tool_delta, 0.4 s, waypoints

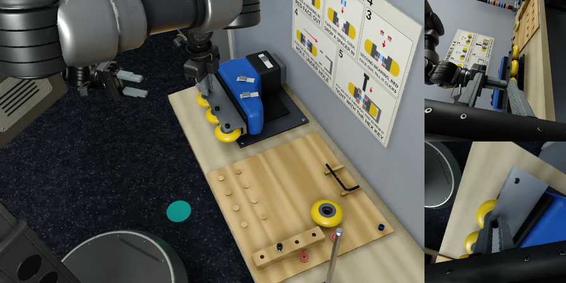R -114 773 894, 0 100 0, 51 0 86, 12. L -297 723 875, 92 0 -40, 0 100 0, 46. Camera 1605, -10 74 66, 99 13 0

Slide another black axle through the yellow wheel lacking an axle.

R500500502500501610488 L500500500500500500500
